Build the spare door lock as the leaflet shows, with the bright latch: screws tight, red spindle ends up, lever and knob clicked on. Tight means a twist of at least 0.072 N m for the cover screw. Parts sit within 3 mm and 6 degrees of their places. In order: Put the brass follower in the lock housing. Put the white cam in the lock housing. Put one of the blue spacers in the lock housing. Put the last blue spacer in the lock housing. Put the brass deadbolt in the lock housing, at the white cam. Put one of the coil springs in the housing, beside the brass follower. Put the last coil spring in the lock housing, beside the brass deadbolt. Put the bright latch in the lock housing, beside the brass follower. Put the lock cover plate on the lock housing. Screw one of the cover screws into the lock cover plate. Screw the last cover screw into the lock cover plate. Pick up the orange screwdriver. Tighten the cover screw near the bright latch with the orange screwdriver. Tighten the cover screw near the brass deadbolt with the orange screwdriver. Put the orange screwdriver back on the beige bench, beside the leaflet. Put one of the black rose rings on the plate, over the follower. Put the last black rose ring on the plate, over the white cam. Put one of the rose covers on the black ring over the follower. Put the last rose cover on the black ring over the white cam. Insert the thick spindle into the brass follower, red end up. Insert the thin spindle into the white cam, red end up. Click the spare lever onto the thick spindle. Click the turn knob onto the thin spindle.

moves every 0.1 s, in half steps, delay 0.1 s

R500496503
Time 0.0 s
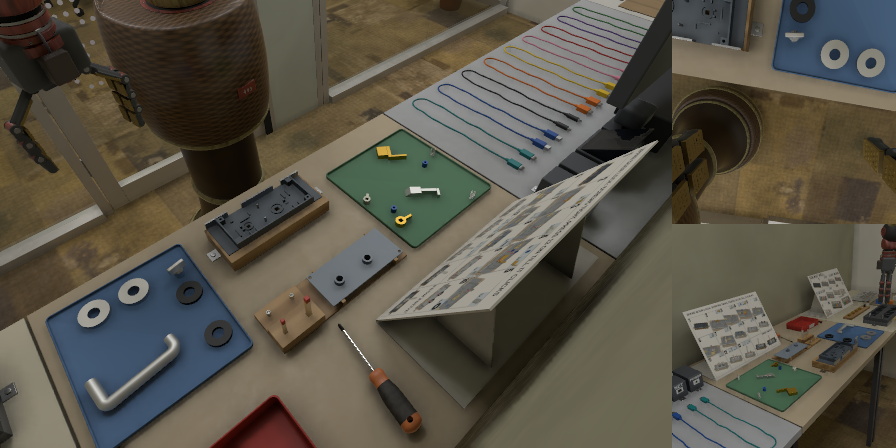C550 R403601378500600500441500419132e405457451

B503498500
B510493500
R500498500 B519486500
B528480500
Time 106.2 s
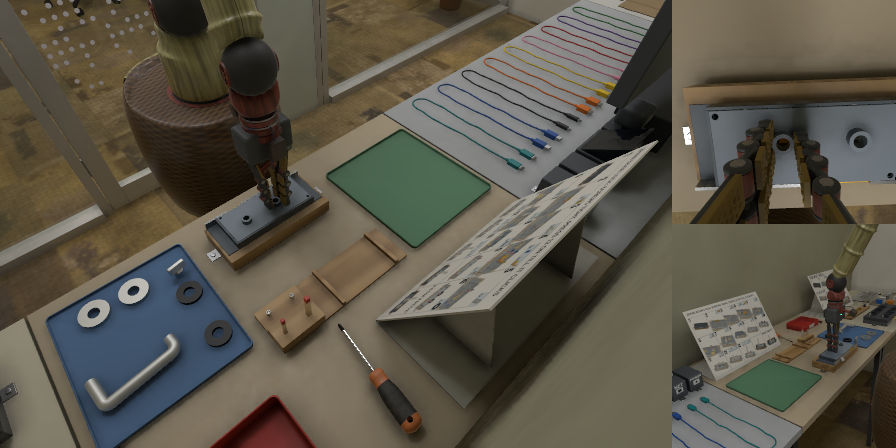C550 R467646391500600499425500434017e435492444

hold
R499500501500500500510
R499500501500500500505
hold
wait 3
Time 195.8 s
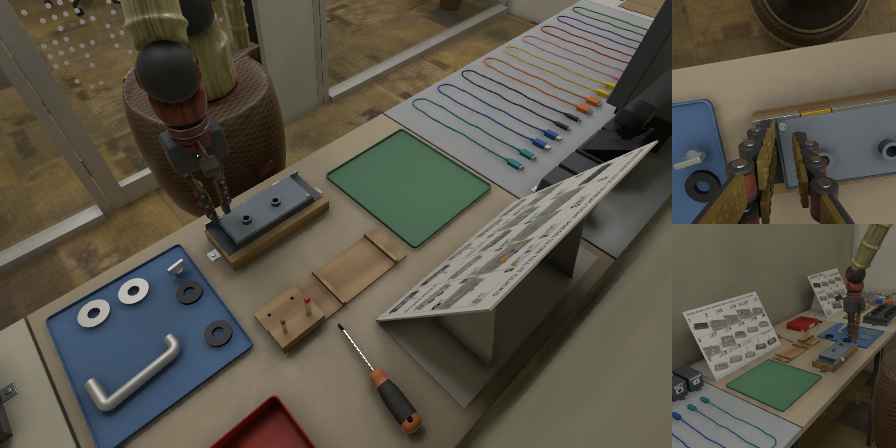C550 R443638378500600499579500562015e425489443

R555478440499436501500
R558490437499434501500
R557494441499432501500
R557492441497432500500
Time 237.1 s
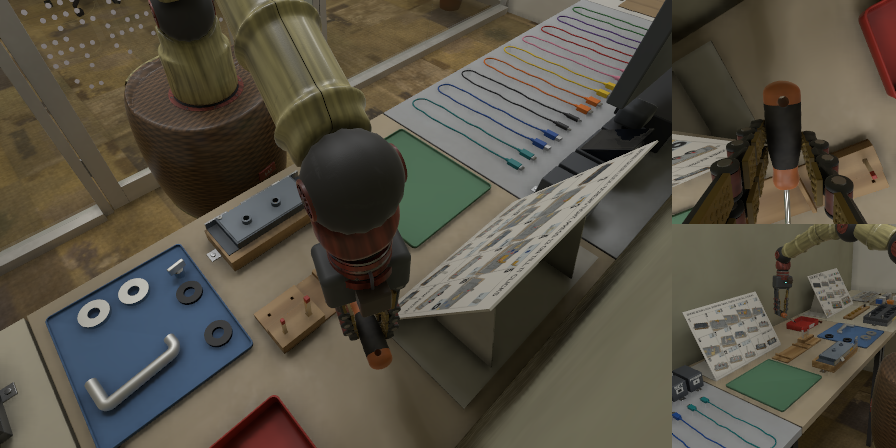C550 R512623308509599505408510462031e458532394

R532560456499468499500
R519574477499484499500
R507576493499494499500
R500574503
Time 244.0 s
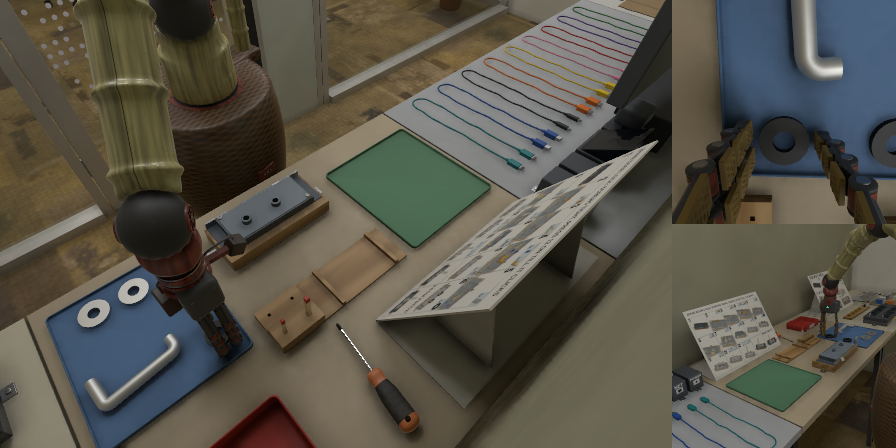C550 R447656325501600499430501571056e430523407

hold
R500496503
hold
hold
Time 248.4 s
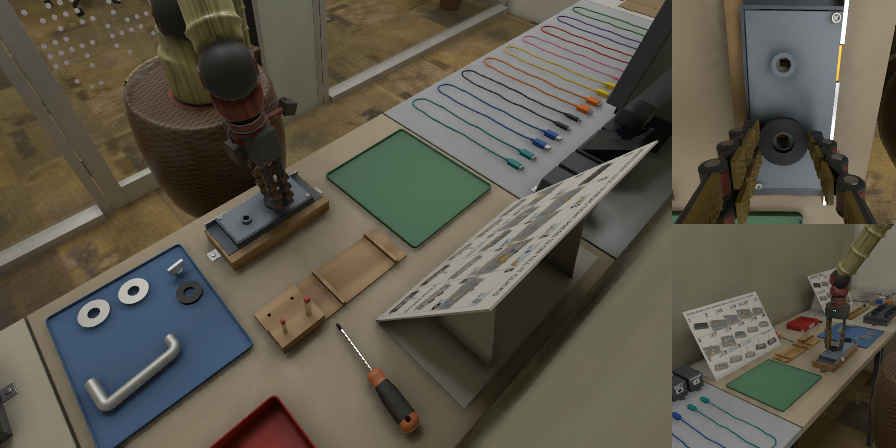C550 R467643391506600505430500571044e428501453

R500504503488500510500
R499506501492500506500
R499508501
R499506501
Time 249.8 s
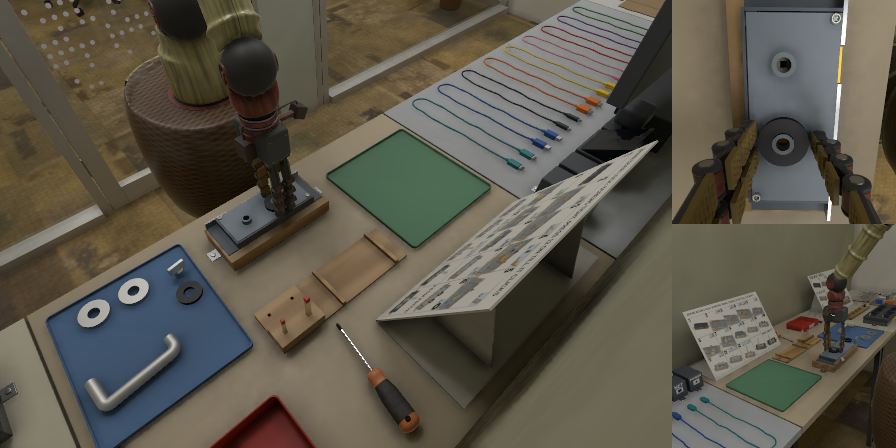C550 R467646391501600499430501571050e429501453

R499474501
R494452495500502500500
R472452466500514500503
R446474437500528500503
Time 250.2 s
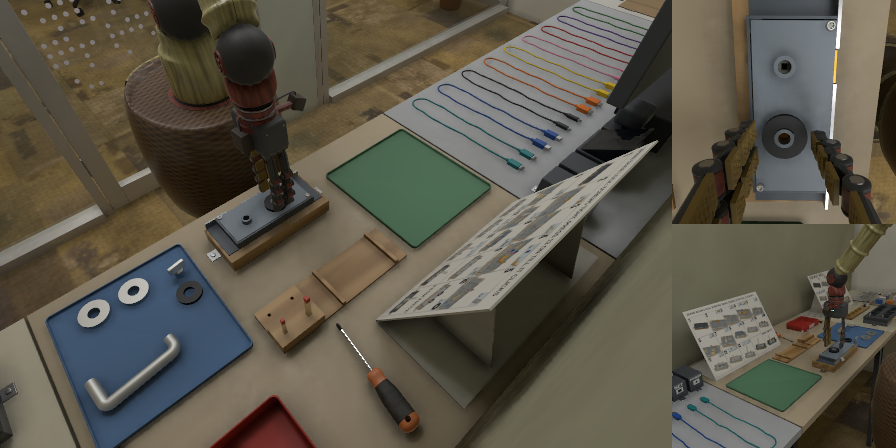C550 R465639388501600499433501574050e427499456

R434498415500536500503
R429512408501540501503
R425518407500540503503
R427518408499540501500
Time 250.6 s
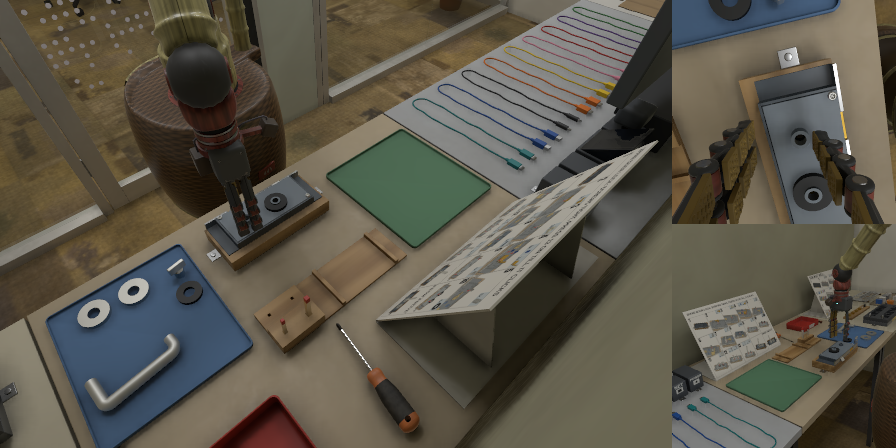C550 R451640369501600500456500590053e426501443

R427518411499540501500
R430520414497538503500
R436524422497534503500
R446530434496530502500
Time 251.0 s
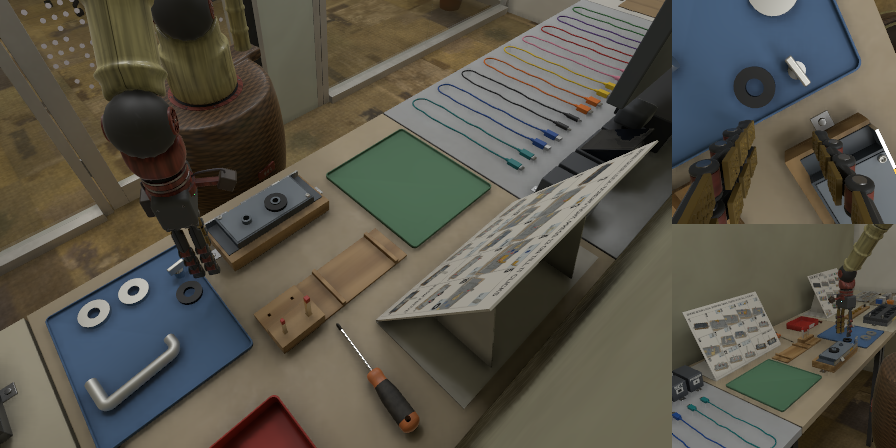C550 R436645351501600501482500598053e423507428

R463532455497522500500
R479530478499512501500
R493518493
hold
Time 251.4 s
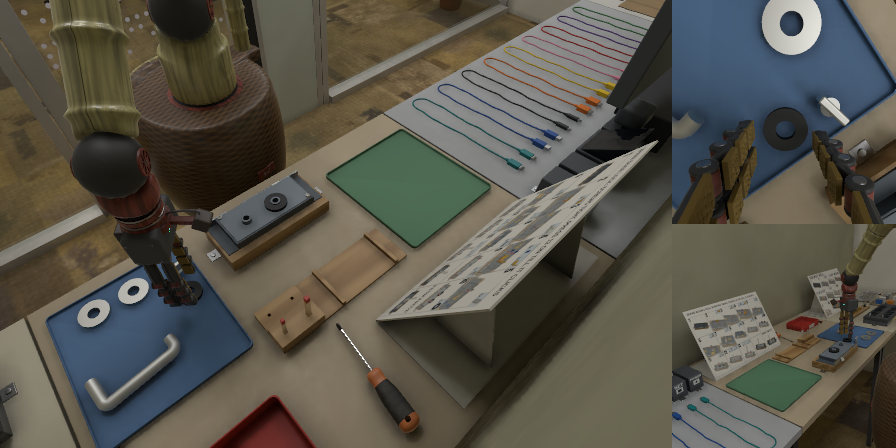C550 R431652344500600500492500600053e422512421

Re501516514
hold
hold
R499480501500494500500
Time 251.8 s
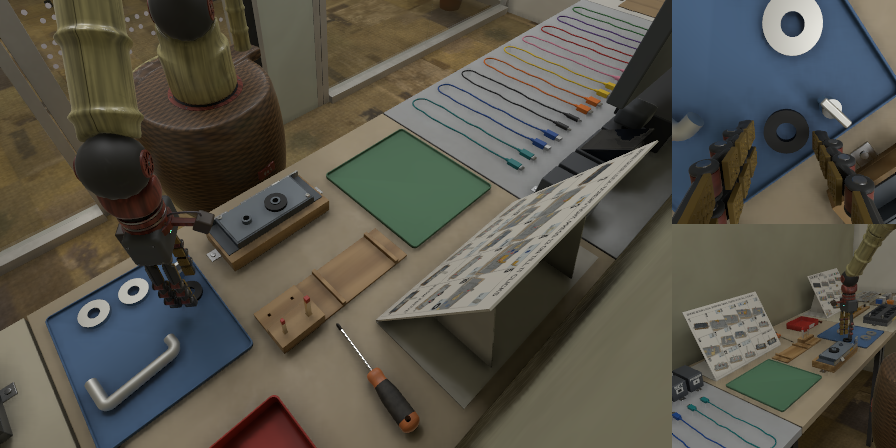C550 R431651344500600500492500600053e422513422

R499464501500484500500
R497466500497464500500
R497484503500446500500
R496496502500438500500
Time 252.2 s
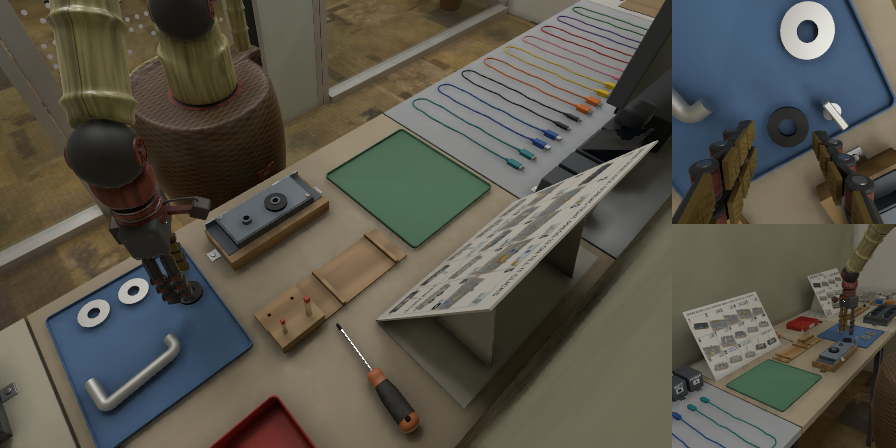C550 R430646344500600499468501595053e422510424

R496500499500436500500
R496500502500436500500
R496500502500436500500
R496502502500440500500
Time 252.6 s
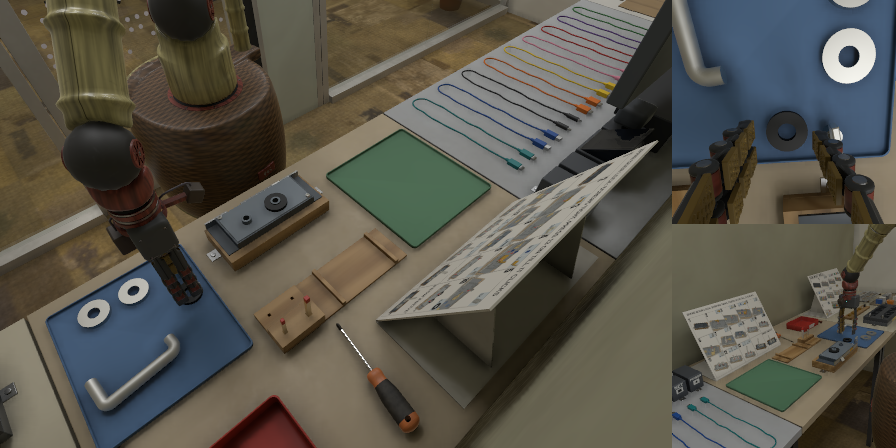C550 R430647344500600500428500570053e421510424

R497508500500446500500
R499516501500460500500
R499522501500474500500
R497514503
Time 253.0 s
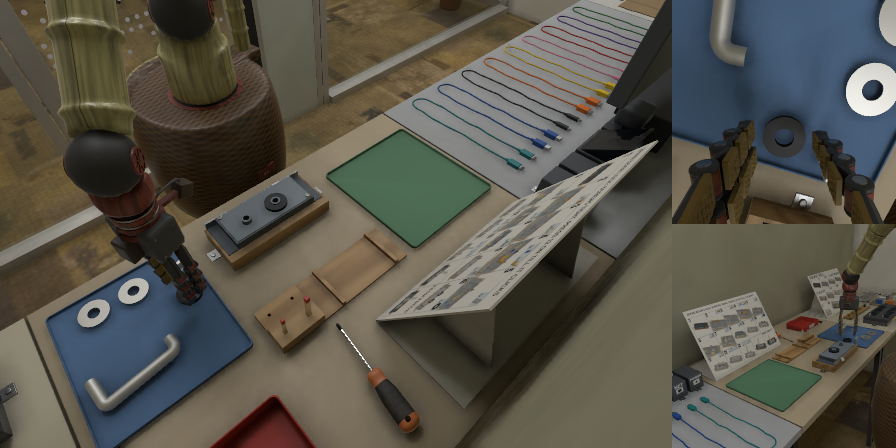C550 R429651343500600500410500544053e421512421

R500502503497496500500
R500494503497500500500
hold
R500500503
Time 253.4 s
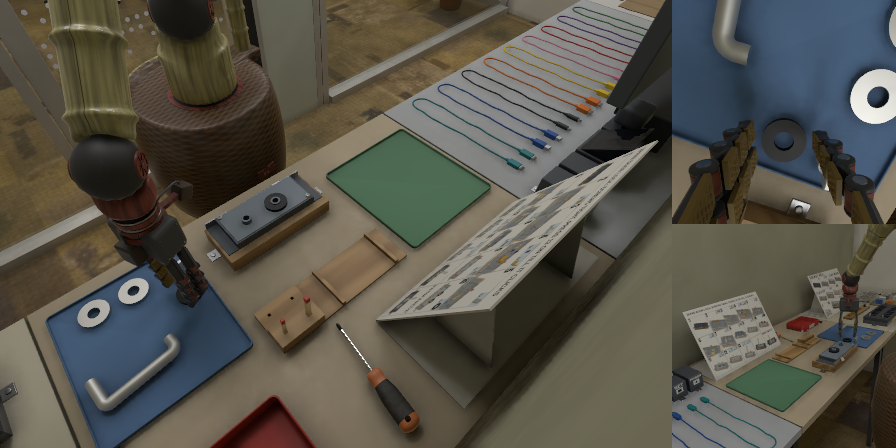C550 R429651343500600499410501543053e421512422

R501510501
R500518503
R500520503
R500514503
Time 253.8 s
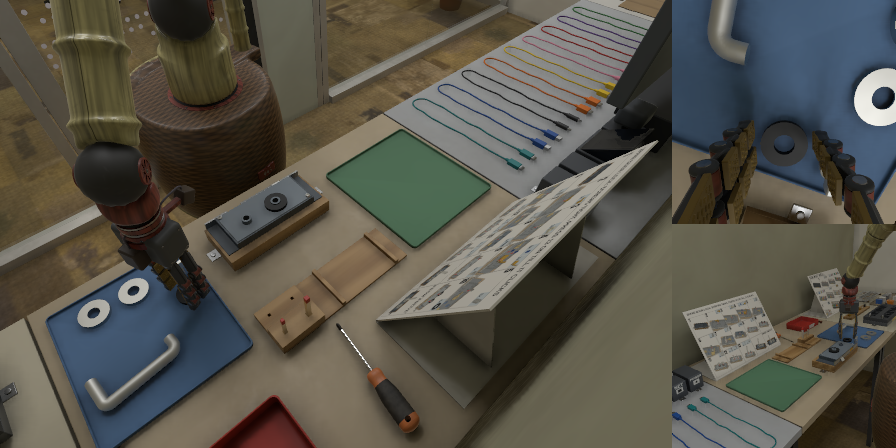C550 R429655343500600499410500543053e422514420

R500506503
hold
Re502516504
R500496503500500500482
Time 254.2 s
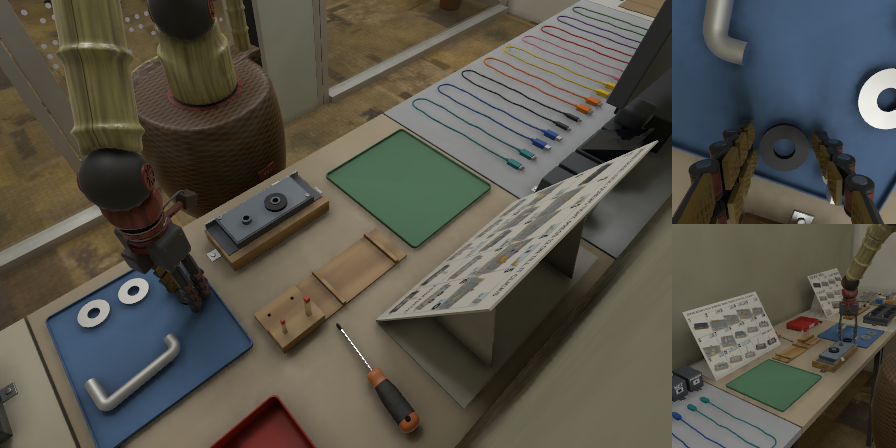C550 R429656343500600499410500543053e422515420

hold
hold
hold
hold
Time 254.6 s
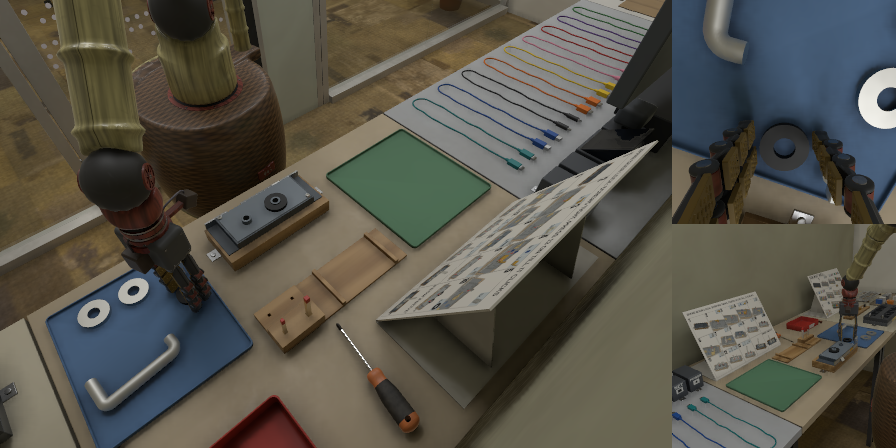C550 R430656343500600499410500543048e422515420

hold
hold
hold
hold
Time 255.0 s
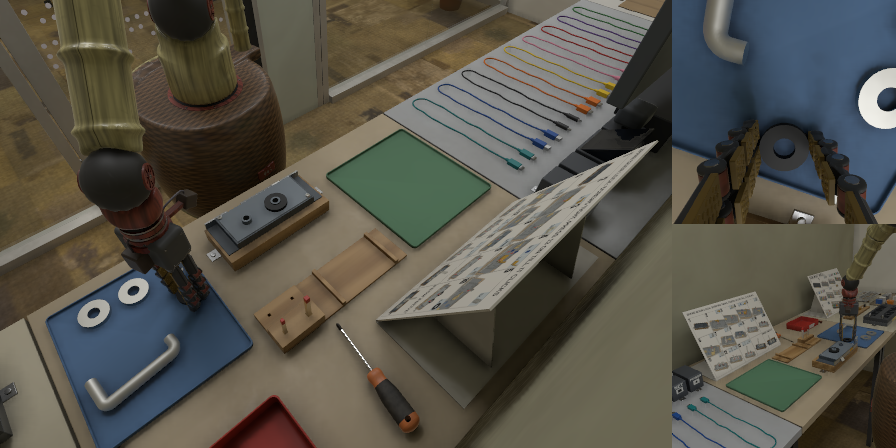C550 R430656343500600499410500543045e422515420

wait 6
R500496503
hold
hold
R502470504
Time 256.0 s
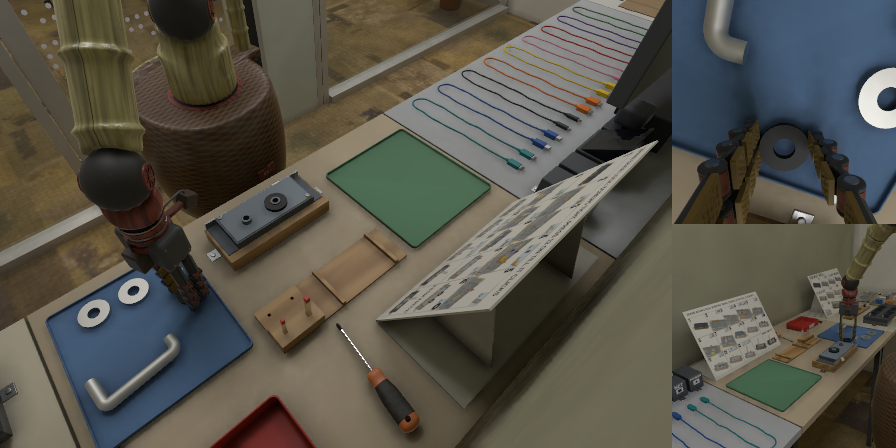C550 R430656343500600499410500543044e422515420

R508444512
R530432547
R553442584
R568450600
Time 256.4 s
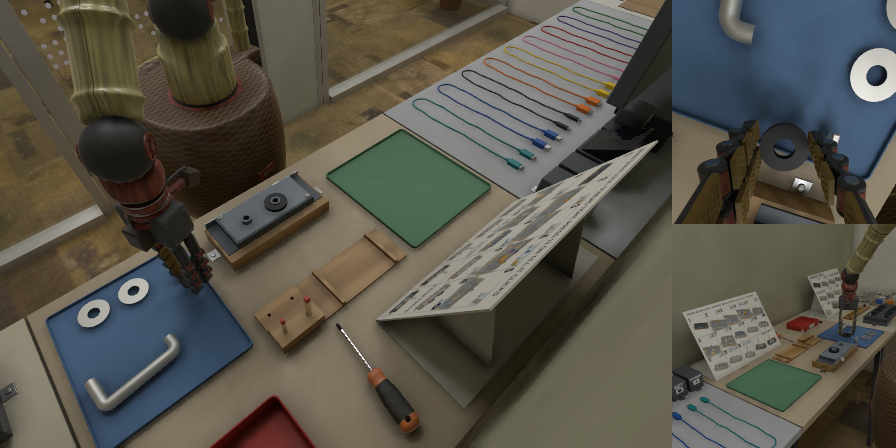C550 R436645352500600498410501543044e423507432

R571460603
R567472596
R558480588
R543496566
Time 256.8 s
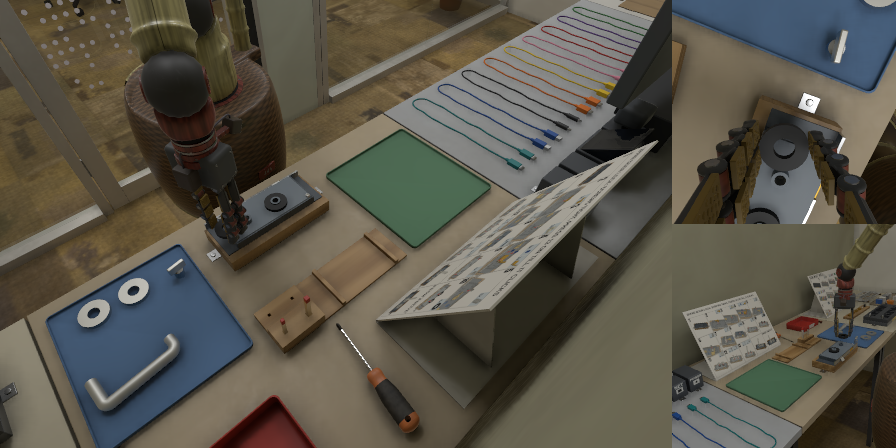C550 R450639372499600498410500543044e425501448

R527512541
R512516519
R503508506
R499502501
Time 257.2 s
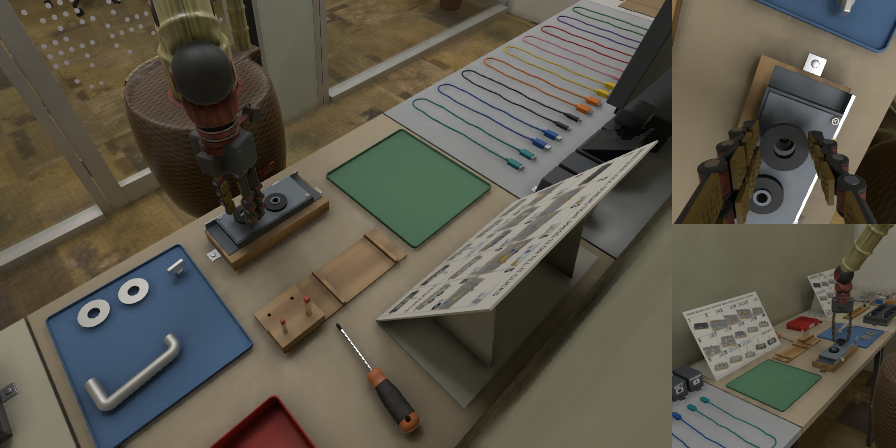C550 R453641378500600499410500543044e426501450

hold
hold
hold
R497498497511500494500
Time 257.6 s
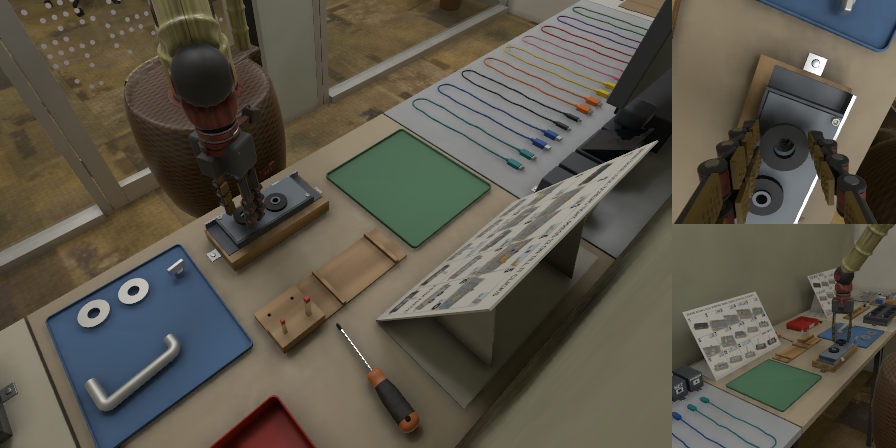C550 R453641378500600499410500543044e426501450

R496500496521500489500
R495504493519500491500
R497508497510500495500
R499504504
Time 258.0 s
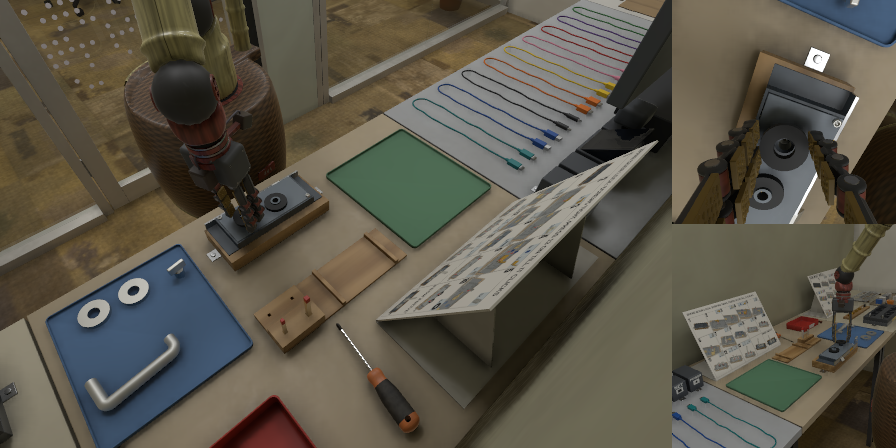C550 R453643376506599511410500543044e426503442

R500500508
R502498510492500503500
R502498507486500506500
R502500507485500508500
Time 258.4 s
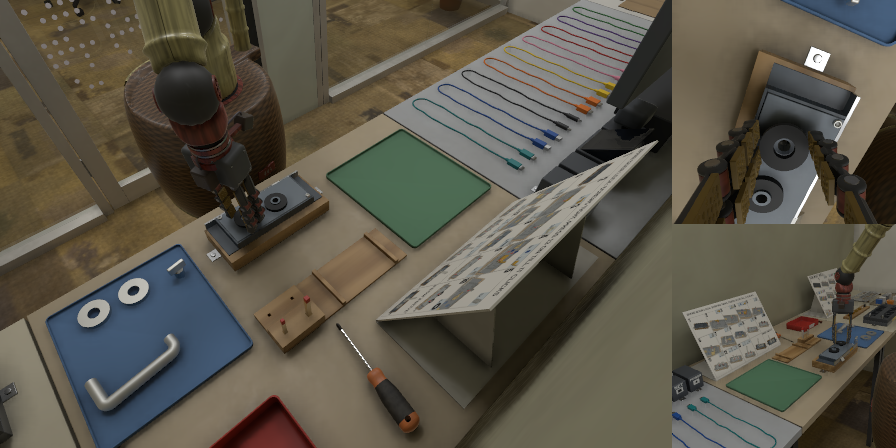C550 R453643378504600506410501543044e426502445

R500502506485500508500
R502508504
R500510503
hold
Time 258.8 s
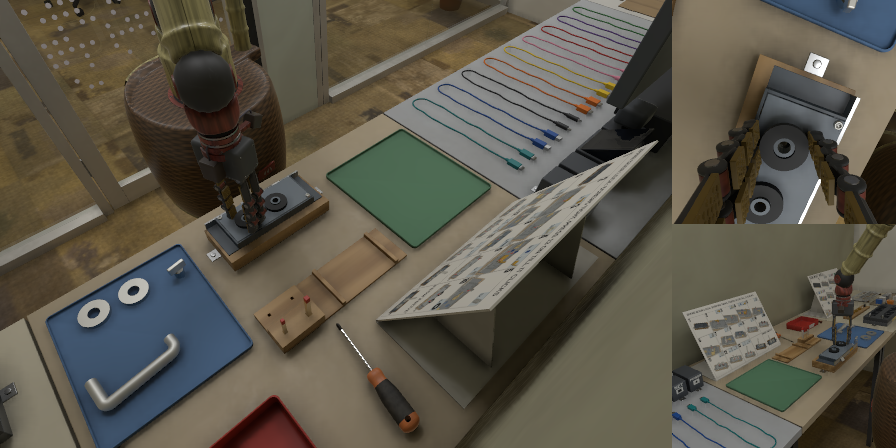C550 R453645378500600499410500543044e427502448

R499502501500500500500
hold
hold
R500500503500500500510
R500500503500500500506
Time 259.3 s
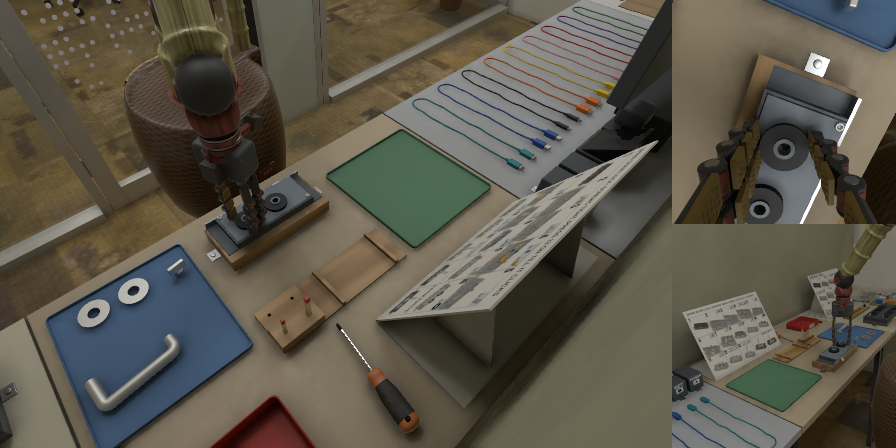C550 R453645378500600499410500543044e427502447

hold
hold
hold
hold
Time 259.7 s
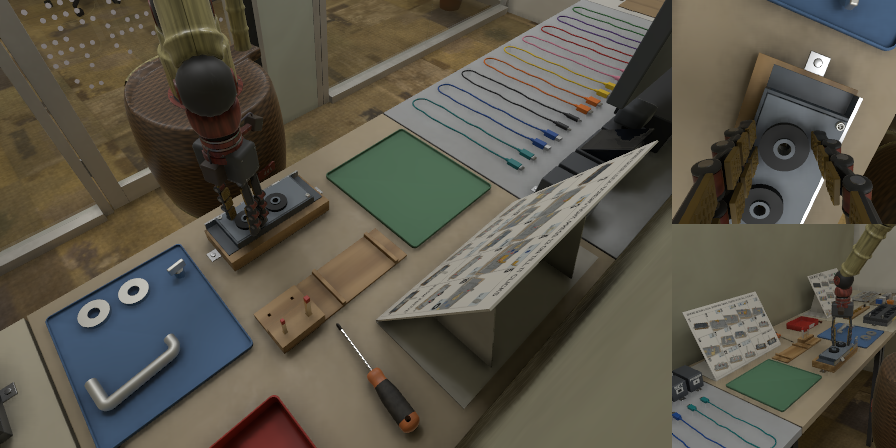C550 R453646378500600499410500543051e427502447

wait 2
R499472501
R493450496500498500512
R464454478500492500500
R430476458500486500500
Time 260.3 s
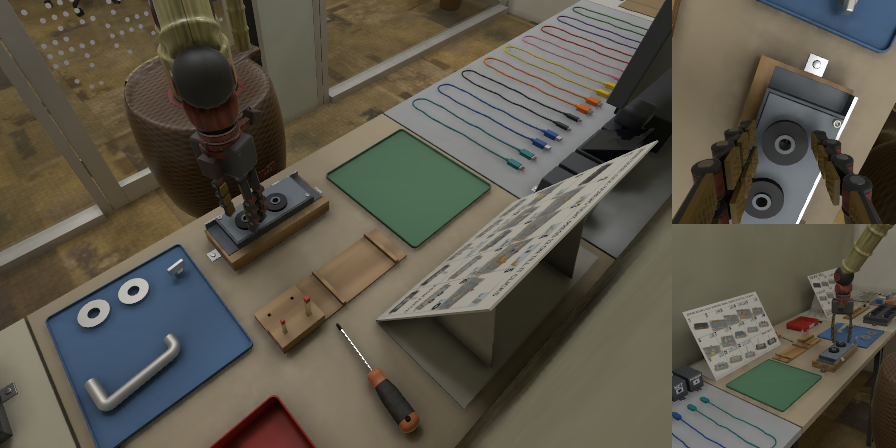C550 R452639377500600499409501542051e425500450

R410496442500482500500
R402510435500482500500
R401520436501480501500
R401520436500480503500
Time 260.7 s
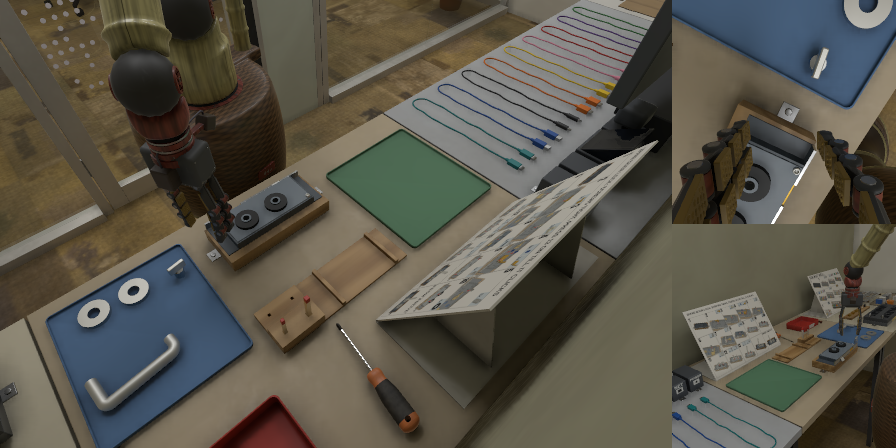C550 R434640365501600500405501530063e420502441

R403520441499480501500
R405520443497480503500
R414524449497482503500
R427528455497486503500
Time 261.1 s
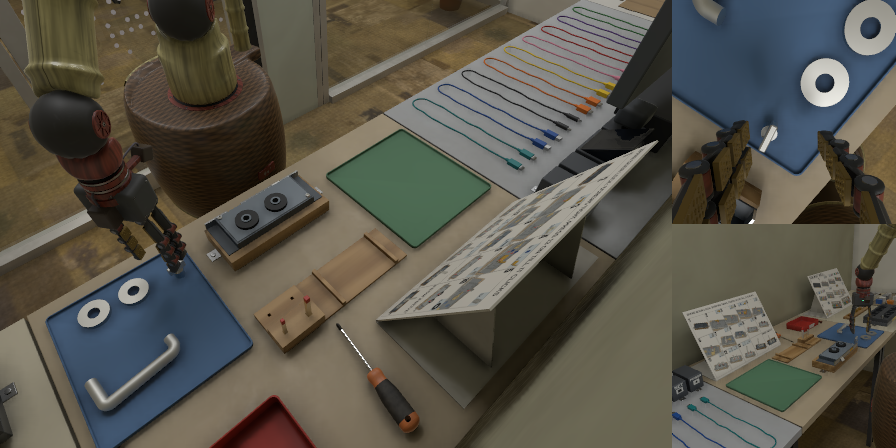C550 R413644351501600500401501516063e414507429

R449532470499490501500
R474530484499494501500
R490518496
hold
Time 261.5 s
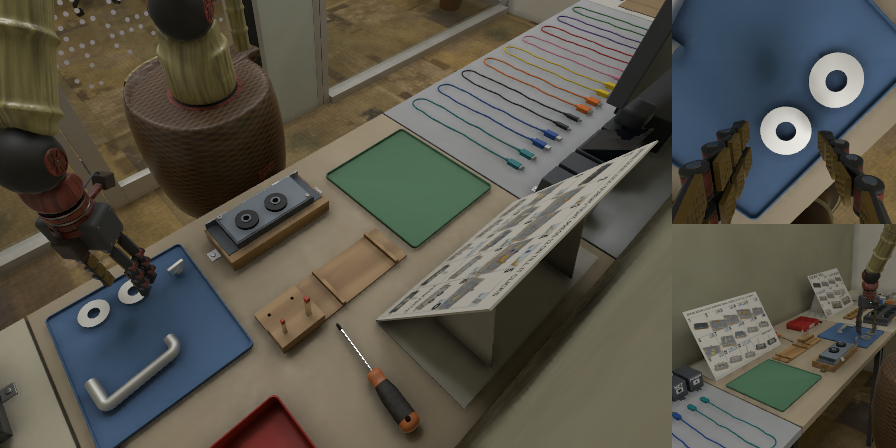C550 R404651345501600500400501510063e411511422

hold
R500508503499500501500
R499522501
R499524501
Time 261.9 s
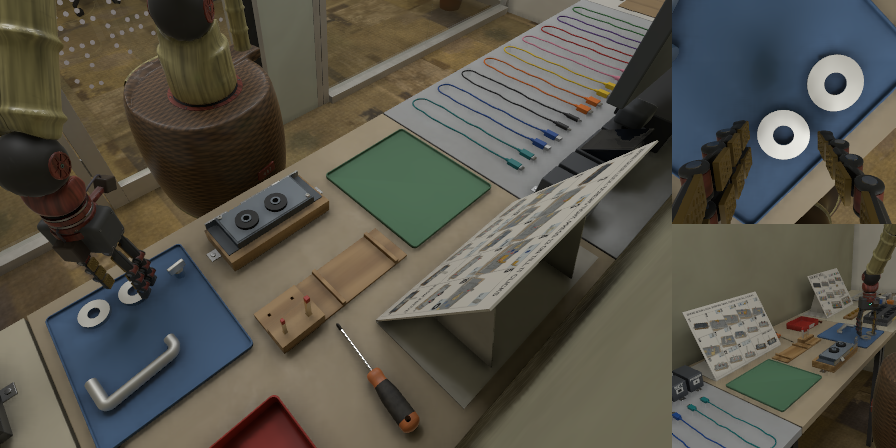C550 R404653345500600499400500510062e411512421

R499518501
hold
hold
R500496503
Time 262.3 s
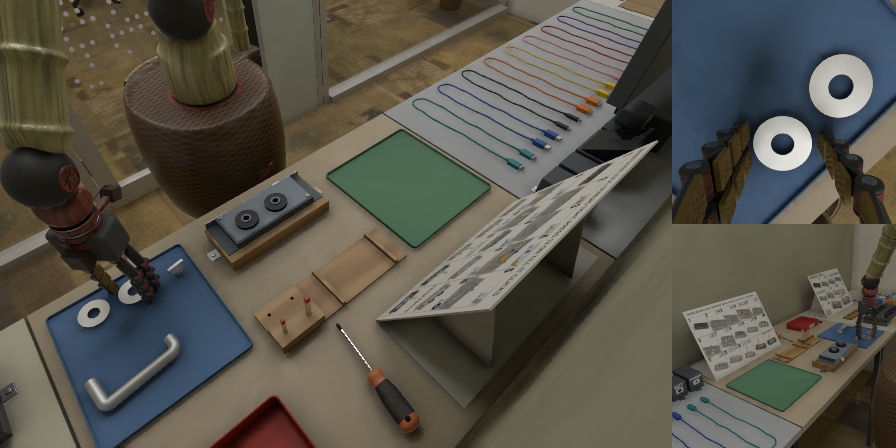C550 R404657345500600499400500510063e411514420

R500498503500500500479
hold
hold
hold
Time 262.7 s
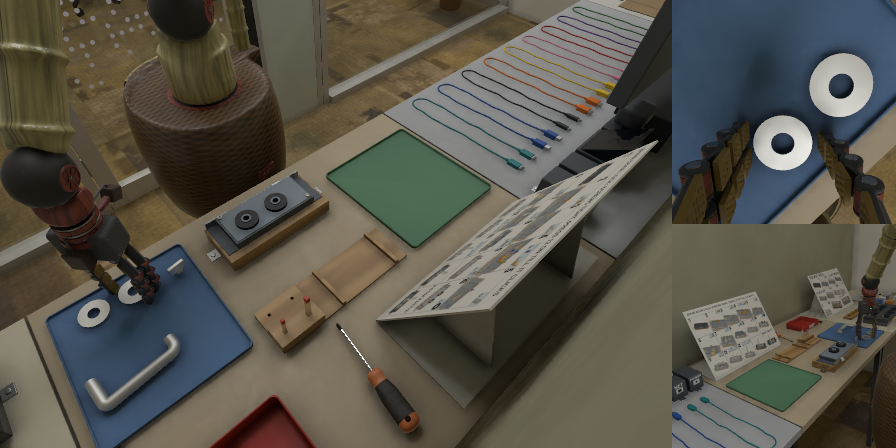C550 R404657345500600500400500510062e411514420

hold
hold
hold
hold
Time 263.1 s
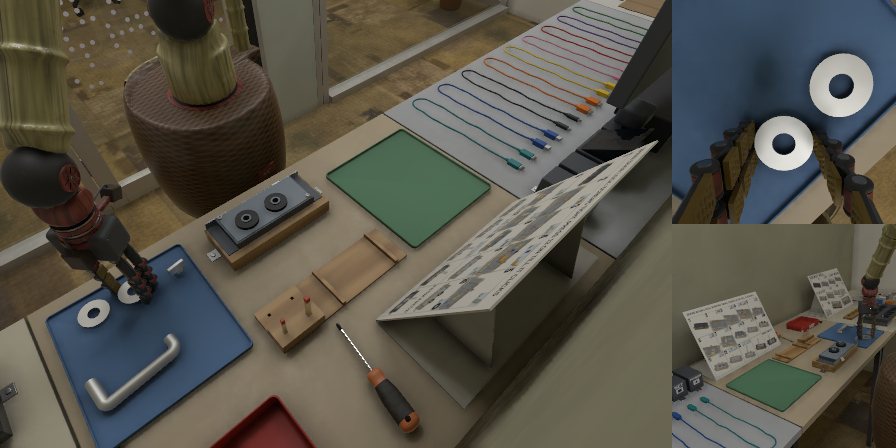C550 R404657345500600499400500510052e411514420

hold
hold
hold
hold
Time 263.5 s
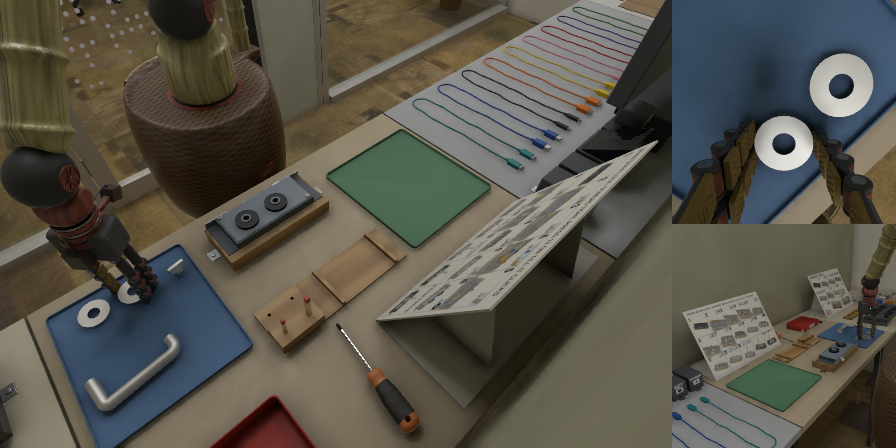C550 R404657345500600499400500510051e411514420

R499470501
R506444505
R534432525
R565440551
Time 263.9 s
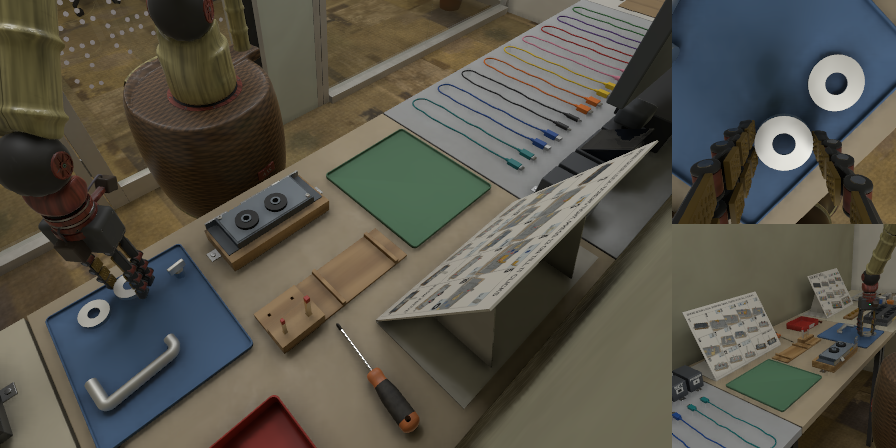C550 R407648347500600499400500510051e412509425

R586456566
R597472572
R600482575
R600484575
